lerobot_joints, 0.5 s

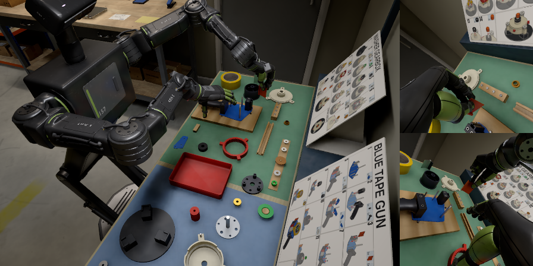R joints 94 2 -96 101 46 -55 67, 422 208 156, 17 19 -97, 63 74 25, 96, tips 15 -12 123, 21 106 124, 4 106 125, -13 107 122, -28 104 102. L joints 114 49 -121 93 65 -84 104, 561 383 163, 4 5 -100, -51 -86 -6, 0, tips 15 -41 124, 23 -54 125, 6 -53 125, -10 -43 55, -22 -42 51. Torso joints 435. Base. Camera 713 -524 799, -33 63 -70, 92 40 -7
{"right_j1.pos": 93.9, "right_j2.pos": 1.7, "right_j3.pos": -96.1, "right_j4.pos": 100.8, "right_j5.pos": 45.7, "right_j6.pos": -54.5, "right_j7.pos": 67.2, "right_grip.pos": 100, "right_thumb_x.pos": 15.0, "right_thumb_y.pos": -12.1, "right_thumb_z.pos": 123.1, "right_index_x.pos": 21.1, "right_index_y.pos": 105.7, "right_index_z.pos": 124.2, "right_middle_x.pos": 4.0, "right_middle_y.pos": 106.4, "right_middle_z.pos": 125.3, "right_ring_x.pos": -12.5, "right_ring_y.pos": 106.8, "right_ring_z.pos": 121.6, "right_little_x.pos": -28.1, "right_little_y.pos": 104.4, "right_little_z.pos": 102.2, "left_j1.pos": 114.1, "left_j2.pos": 49.3, "left_j3.pos": -121.2, "left_j4.pos": 92.8, "left_j5.pos": 64.5, "left_j6.pos": -84.0, "left_j7.pos": 103.6, "left_grip.pos": 0, "left_thumb_x.pos": 15.2, "left_thumb_y.pos": -41.2, "left_thumb_z.pos": 124.0, "left_index_x.pos": 23.5, "left_index_y.pos": -53.7, "left_index_z.pos": 125.0, "left_middle_x.pos": 5.8, "left_middle_y.pos": -53.1, "left_middle_z.pos": 125.1, "left_ring_x.pos": -10.0, "left_ring_y.pos": -43.2, "left_ring_z.pos": 55.4, "left_little_x.pos": -21.8, "left_little_y.pos": -41.6, "left_little_z.pos": 50.6, "t1.pos": 435.1, "forward.pos": 0.0, "left.pos": 0.0, "turn_left.pos": 0.0}

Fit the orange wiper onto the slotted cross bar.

{"right_j1.pos": 93.8, "right_j2.pos": 1.7, "right_j3.pos": -96.2, "right_j4.pos": 100.8, "right_j5.pos": 45.6, "right_j6.pos": -54.5, "right_j7.pos": 67.3, "right_grip.pos": 100, "right_thumb_x.pos": 14.9, "right_thumb_y.pos": -12.0, "right_thumb_z.pos": 123.1, "right_index_x.pos": 21.1, "right_index_y.pos": 105.6, "right_index_z.pos": 124.3, "right_middle_x.pos": 3.9, "right_middle_y.pos": 106.3, "right_middle_z.pos": 125.3, "right_ring_x.pos": -12.6, "right_ring_y.pos": 106.7, "right_ring_z.pos": 121.6, "right_little_x.pos": -28.2, "right_little_y.pos": 104.3, "right_little_z.pos": 102.2, "left_j1.pos": 110.2, "left_j2.pos": 45.4, "left_j3.pos": -121.9, "left_j4.pos": 87.6, "left_j5.pos": 70.9, "left_j6.pos": -97.0, "left_j7.pos": 125.0, "left_grip.pos": 0, "left_thumb_x.pos": 16.5, "left_thumb_y.pos": -54.1, "left_thumb_z.pos": 119.0, "left_index_x.pos": 22.1, "left_index_y.pos": -47.3, "left_index_z.pos": 122.5, "left_middle_x.pos": 5.4, "left_middle_y.pos": -46.5, "left_middle_z.pos": 122.0, "left_ring_x.pos": -10.2, "left_ring_y.pos": -43.5, "left_ring_z.pos": 55.2, "left_little_x.pos": -21.3, "left_little_y.pos": -41.1, "left_little_z.pos": 51.5, "t1.pos": 435.5, "forward.pos": 0.0, "left.pos": 0.0, "turn_left.pos": 0.0}
